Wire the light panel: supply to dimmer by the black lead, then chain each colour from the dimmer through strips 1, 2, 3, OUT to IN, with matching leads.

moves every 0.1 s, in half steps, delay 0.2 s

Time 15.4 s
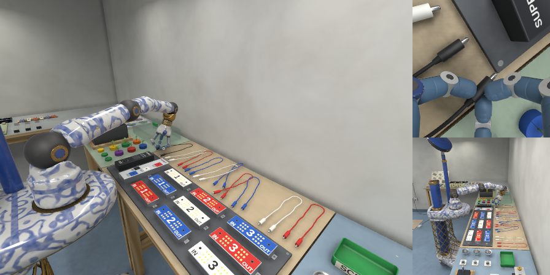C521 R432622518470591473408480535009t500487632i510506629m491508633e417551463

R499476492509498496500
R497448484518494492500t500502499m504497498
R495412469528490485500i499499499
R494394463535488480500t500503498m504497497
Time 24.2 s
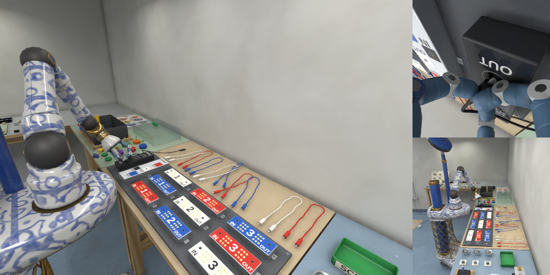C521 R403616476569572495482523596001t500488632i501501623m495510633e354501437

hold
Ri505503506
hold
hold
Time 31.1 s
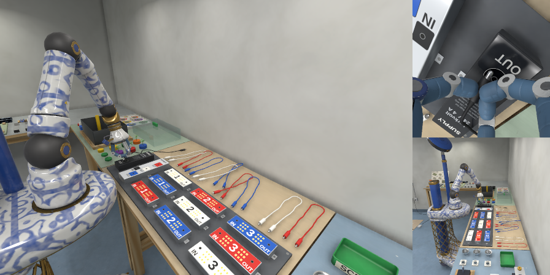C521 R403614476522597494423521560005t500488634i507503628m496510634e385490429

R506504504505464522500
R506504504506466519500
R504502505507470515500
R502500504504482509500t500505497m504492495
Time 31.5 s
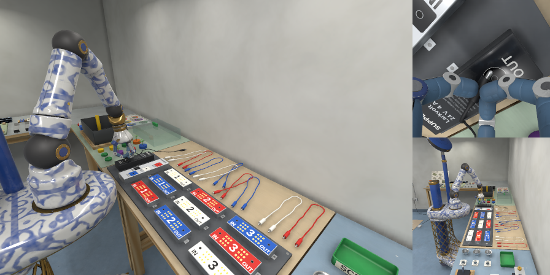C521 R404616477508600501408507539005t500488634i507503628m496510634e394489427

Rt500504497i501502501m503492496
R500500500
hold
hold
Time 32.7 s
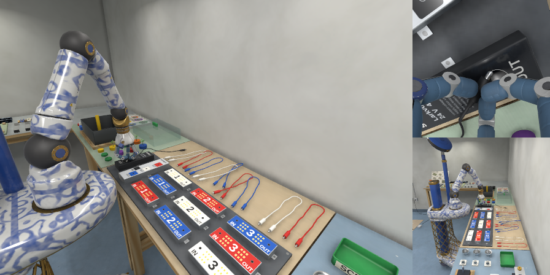C521 R404618478504600504405502531006t500487634i508504628m496510634e397490427

hold
Ri500501501m503492495
hold
hold
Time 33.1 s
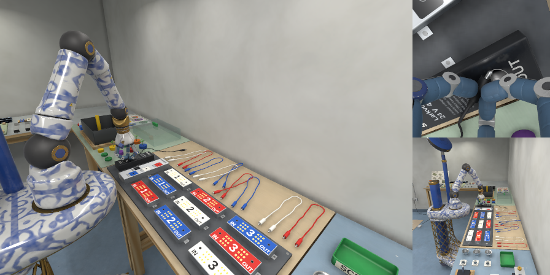C521 R404617478504600504405502531006t500487634i508504629m496510633e397490427

Rm503493496
hold
Rt500504498m503495497
Rt500502499m501497499
Rt500499500i501500500m499500500
R502494499
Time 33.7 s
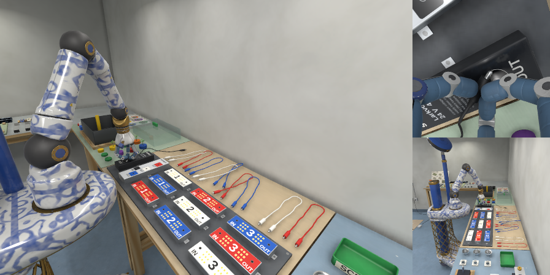C521 R404617478504600504405502531006t500487634i508504629m496510633e397490427

R502488499t500499500i500500499m500500499
R500480500494500505500t500498500i502502501m496501500
R501474502485500516500t500494499i508505502m490502499
R501478502472500530500i508505503m490501500
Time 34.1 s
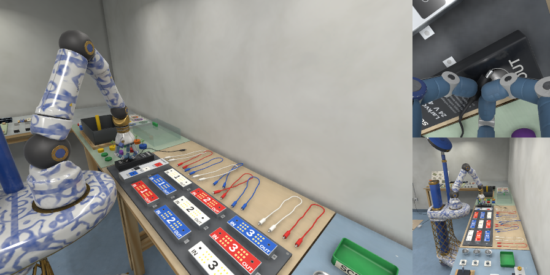C521 R404616477503600503405502531007t500486634i509504628m495510633e398489425

R497488499461500546500t500497499i505503503m493500500
R497498499459500549500m496499500
R501502502464500542500
R501504502477500528500m499499500
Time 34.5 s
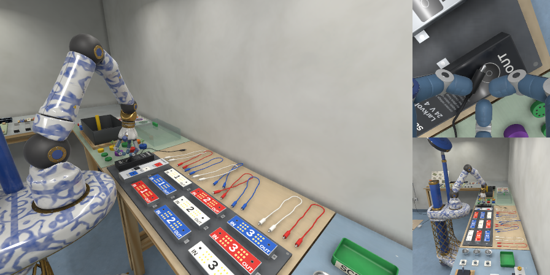C521 R403612477480596482406487532021t500481633i516509632m485511633e410496432

R500502500491500513500
R499500498497500503500
hold
hold
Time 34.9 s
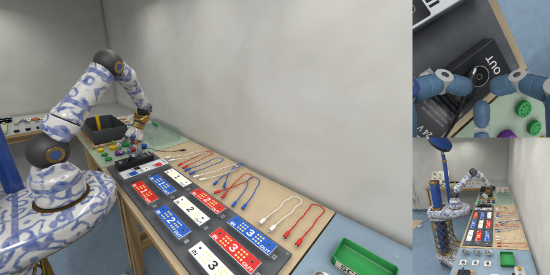C521 R403612476465588469409476535022t500481633i516509632m484510633e416502436

R501500502502490499500
R501500502503478497500
R501498502503462497500
R501496502501448497500
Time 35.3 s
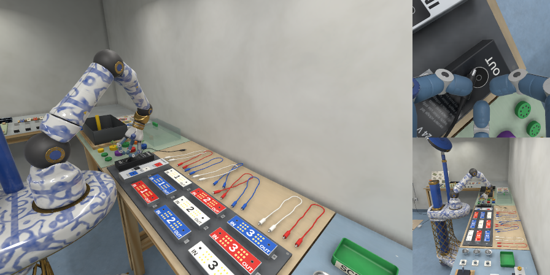C521 R403612476467588467408476530022t500481633i516509632m484510633e415503437

R501496502500440500500
R499498503498442501500
R498504501498456501500
R500512500497472499500
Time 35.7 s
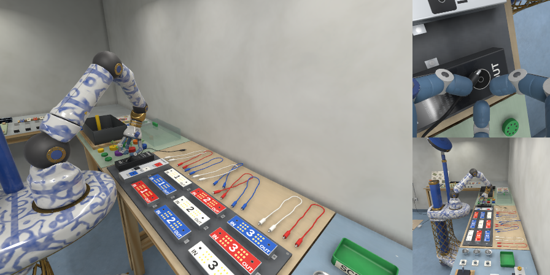C521 R403612477481589458403477495021t500481633i516509632m484510633e412505441

R500512500
R500506500500496500500
hold
hold
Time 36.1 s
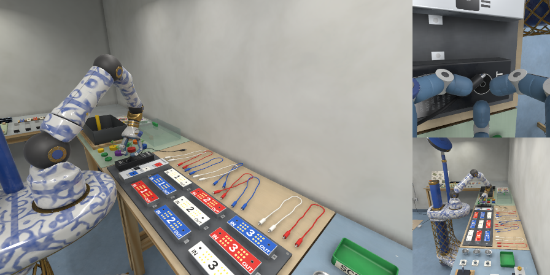C521 R404614477489588454405477478021t500481633i516509632m484510633e412506443

R505500502504512498500
R511500504506520499500
R511504504506516499500
R505508502
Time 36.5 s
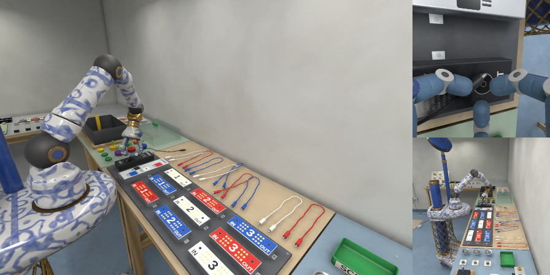C521 R404614477486589457404478484021t500481633i516509632m484510633e412506442

R498508501
hold
hold
hold
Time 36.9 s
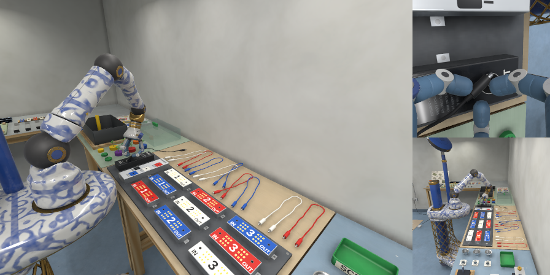C521 R405615478486590459403478486021t500481633i516509632m484510633e413506442

R502500499
R504504498
R504508500
R503508501
R500508500
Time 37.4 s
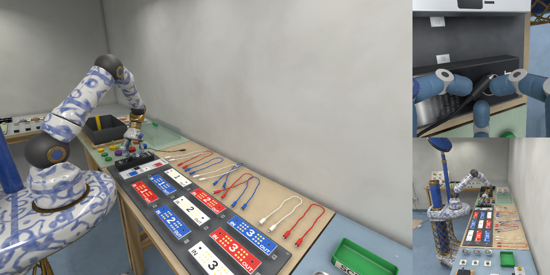C521 R405616478486590459403478486021t500481633i516509632m484510633e413506442

R500508500
R500508500
R500506500
R500504500
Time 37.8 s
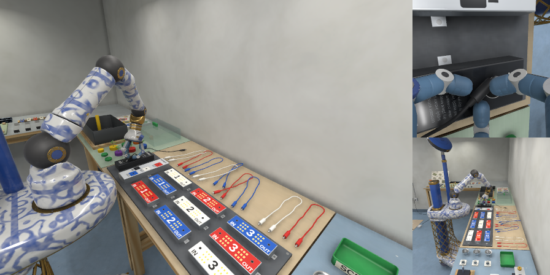C521 R405618478486590459403478486021t500481633i516509632m484510633e414507443

R500502500
hold
hold
Rt500505500i496498500m504497500
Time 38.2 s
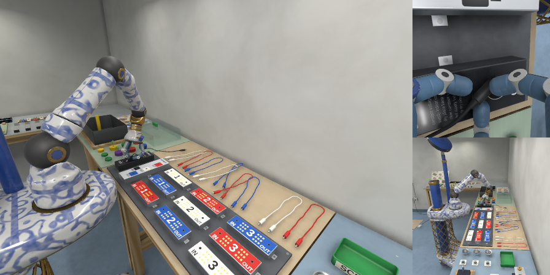C521 R405618478486590459403478486021t500481633i516509632m484510633e414508443

hold
Rt500505500i500501500m505497500
Rt500504500i501501500m500500499
Rt500501498i497498498m503498497
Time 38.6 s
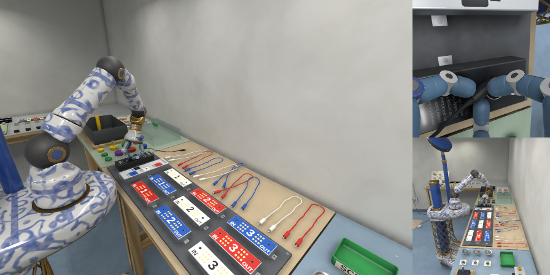C521 R405618478486590459403478486014t500486633i514508632m487508633e414508443

Rt500502497i494496497m505496496
Rt500501498i495497498m504496497
Ri497499499
Ri499500501
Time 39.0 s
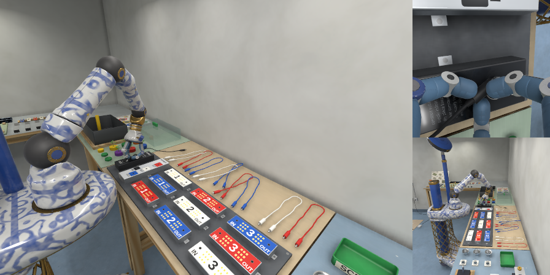C521 R405618478486590459403478486011t500486632i512506630m488507632e414508443

hold
hold
R500490500
R500480500
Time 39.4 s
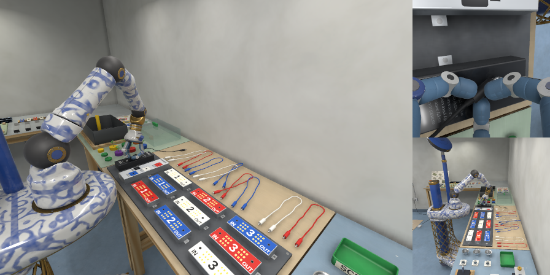C521 R405618478486590459403478486011t500486632i511506630m488507632e414508443

R499472498t500503499i497499499m503496498
R499470498i498499499m502497499
R500470500498500501500t500502499i499499499
R501472502i501500501
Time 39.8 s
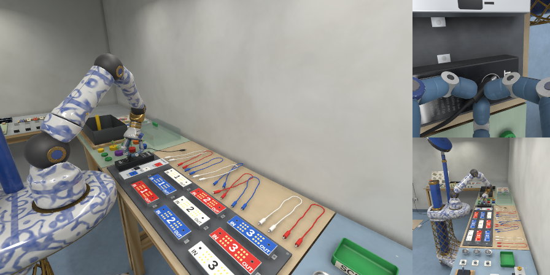C521 R405612477486590459403478486009t500487632i509506631m488507632e413505441

R500482500i501500501
hold
hold
hold
